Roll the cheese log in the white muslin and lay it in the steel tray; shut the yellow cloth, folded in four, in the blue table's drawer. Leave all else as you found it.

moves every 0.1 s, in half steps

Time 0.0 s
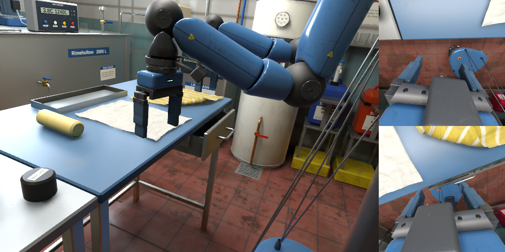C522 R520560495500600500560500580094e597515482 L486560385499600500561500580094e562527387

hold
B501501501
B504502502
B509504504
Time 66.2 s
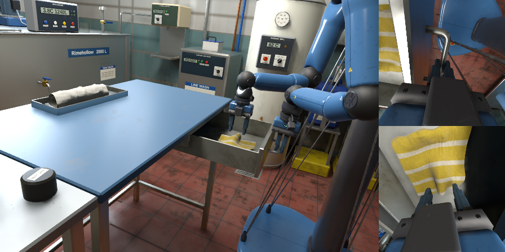C522 R562608513500600501410500543052e638545537 L599612480496600502590505457012e611535401

R499552502
R499542502
R500532500
R500524500
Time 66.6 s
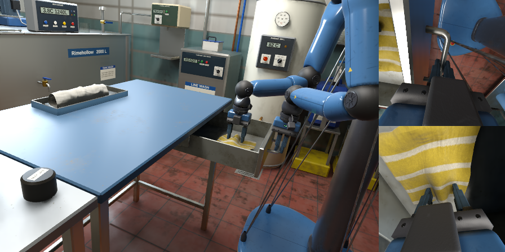C522 R562618513500600501410500543052e637544536 L599612480496600502590505457012e611535401

R500516500
hold
hold
R502512501500500497509
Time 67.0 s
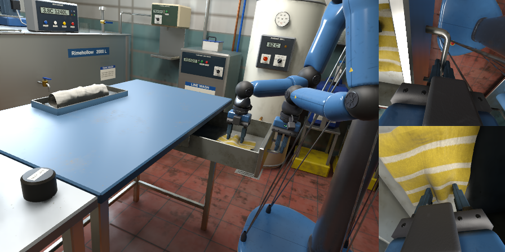C522 R561619513499600501410499543052e637544536 L599612480496600502590505457012e611535401

R499514502500500497519
R498512503
R498512506500500497525
R498512506
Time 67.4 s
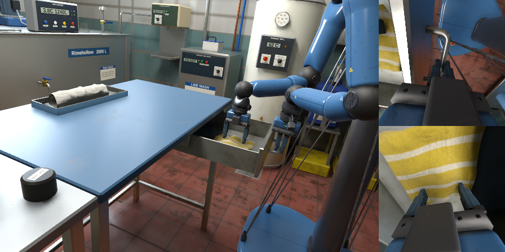C522 R560619514498600500410498543079e636544536 L599612480495600502590505457012e611535401

R499512504
R499512504
R498510506
hold
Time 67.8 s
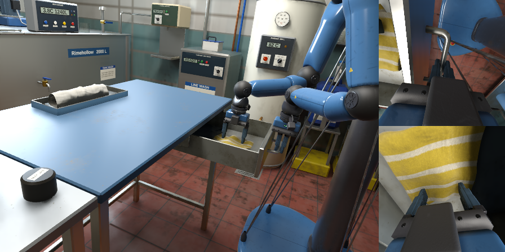C522 R559619514498600500410498543079e635544536 L599612480495600502590505457012e611535401

R502508504
R503494502
R505472503
R505440503
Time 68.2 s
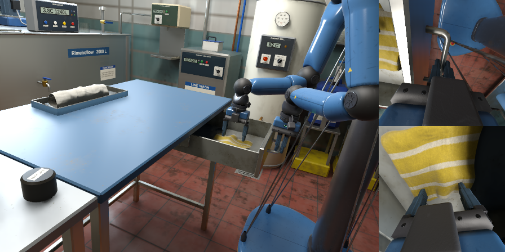C522 R559614515499600500410499543081e636544536 L599612480495600502590505457012e611535401

R505412503500500497500
R505402503
R507400505
R507400505
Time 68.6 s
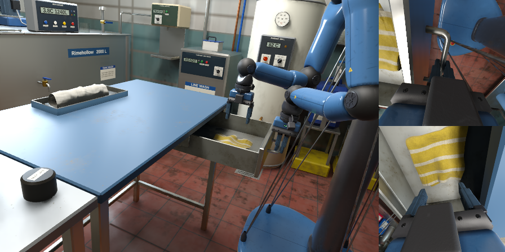C522 R561593516500600500410500543081e637544537 L599612480496600502590505457012e611535401

R505408503
R503444502
hold
R500498500
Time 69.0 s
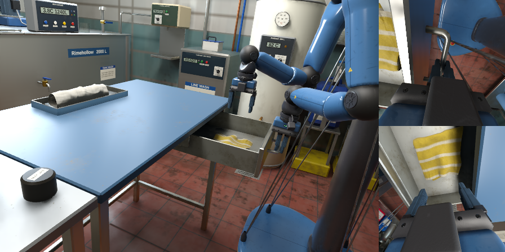C522 R561583516500600500410500543081e636544537 L599612480496600502590505457012e611535401

hold
R502498504 L498502499
R504486530502500504500 L485502507500500503500
R503474558503500507500 L468502514503500507500
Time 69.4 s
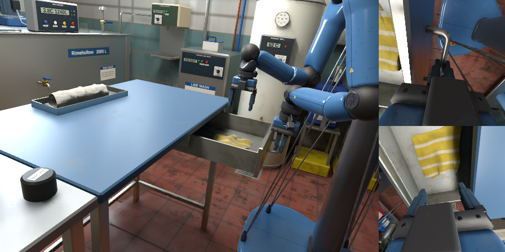C522 R562581520498600501410498543081e637544537 L597612481495600503590505457012e612535402

R503470571503500507500 L449502523505500511500
R504470574503500510500 L438502529507500515500
R501470574505500511500 L428504535507500517500
R501470572505500511500 L423502536508500520500
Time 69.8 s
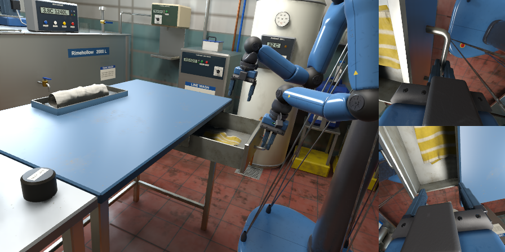C522 R562574537491600503410490543081e641545540 L585612487486599507589515458012e617537407

R501468572505500511500 L422502538509500521500
R502468573505500511500 L422502538509500521500
R502470573505500511500 L422502538511500520500
R501472567506500509500 L421502539511500520500
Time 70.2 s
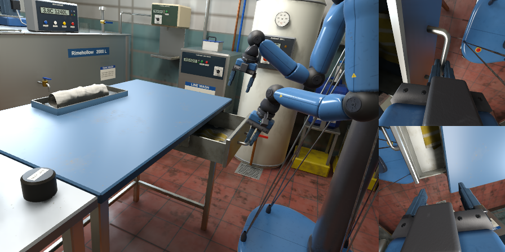C522 R563567553482598506411481542081e644545542 L569612494473595513586530459012e619540415

R500482542505500506500 L422500538509500521500
L422500538509500521500
L421500539511500520500
L425500537509500519500
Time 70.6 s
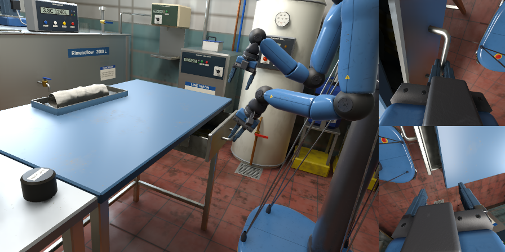C522 R563565556480598507412479542081e645545542 L553612502461590519581544462012e618543424

L436500531507500515500
R499502502 L444498527505500511500
L455500522
L462500519
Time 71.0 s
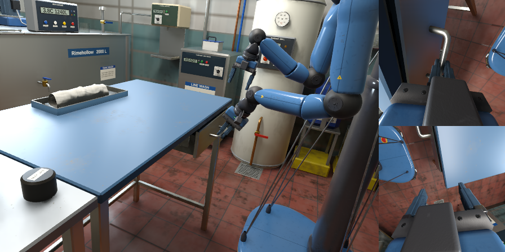C522 R563565556480598507412479542081e645545542 L542612507456587521579549463012e615544431

L466500517
L468500517
L472498515
hold
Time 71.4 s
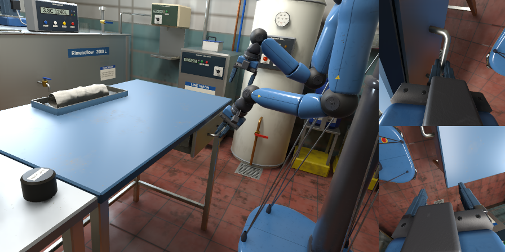C522 R564565556480598507412479542081e645545542 L540612508457588521579548462012e613545434

hold
L474498513
hold
hold
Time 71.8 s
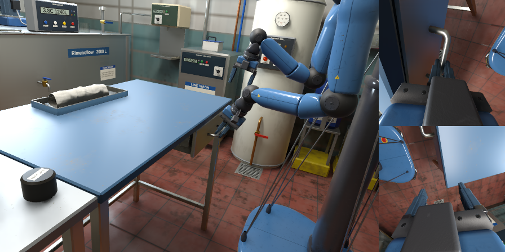C522 R564565556480598507412479542081e645545542 L540612508457588520580547462012e613545434

R492502501
R488504504
R487506505
hold
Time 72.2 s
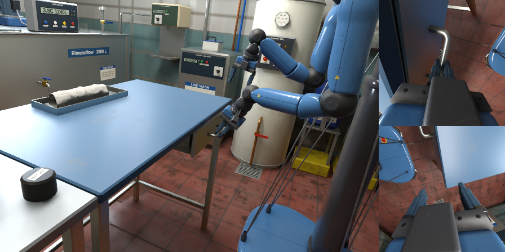C522 R563565556480598507412479542081e644545542 L540612508457588520580547462012e613545434

R492504501
hold
hold
L484498508
L495498504503500507528
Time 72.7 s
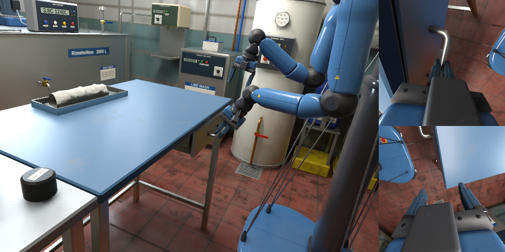C522 R562566556480598507412479542081e644545542 L540612508456588521579548463012e613545434

L496498502
hold
hold
hold
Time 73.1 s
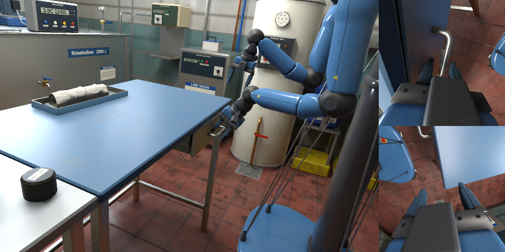C522 R562566557480598507412479542081e643545542 L539612508455587521578550463040e613545433

hold
L504496498
L515476493
L525456489
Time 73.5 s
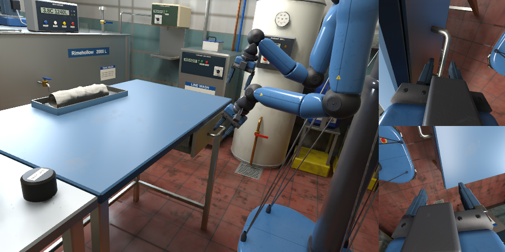C522 R562566556480598507412479542081e644545542 L542608507455587521578550463040e615544432

L528446481
L531444470
L531440456498500496500
L531436443497500493500
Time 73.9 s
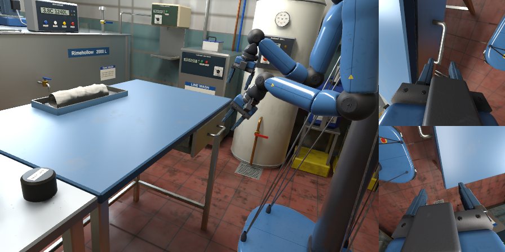C522 R562566556480598507412479542081e644545542 L549595499456588521579548462040e620542423

L530438438497500493500
L528444439
L518464461
L506488487498500499500
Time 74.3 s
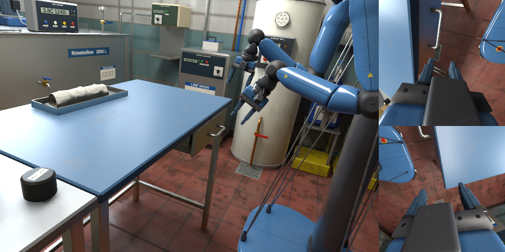C522 R562566556480598507412479542081e644545542 L554585489459589520580546462040e629538416

hold
hold
hold
hold
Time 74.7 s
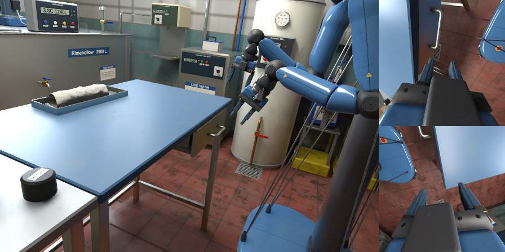C522 R562566557480598507412479542081e644545542 L554585489459589520580545462040e629538416

hold
hold
hold
hold
hold
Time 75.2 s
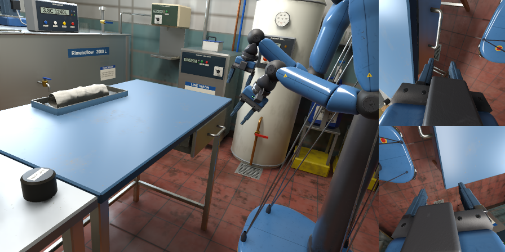C522 R562566556480598507412479542081e644545542 L554585489459589520580545462040e629538416

hold
hold
hold
hold
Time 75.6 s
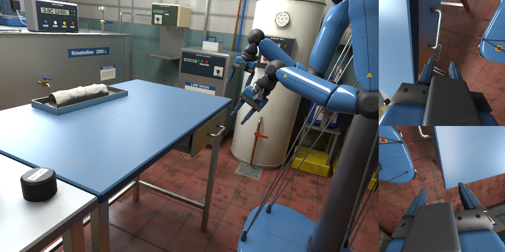C522 R562566556480598507412479542081e644545542 L554585489459589520580545462040e629538416

hold
hold
hold
hold
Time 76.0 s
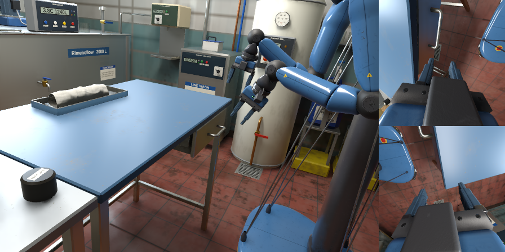C522 R562566556480598507412479542081e644545542 L554585489459589520580545462040e629538416

done
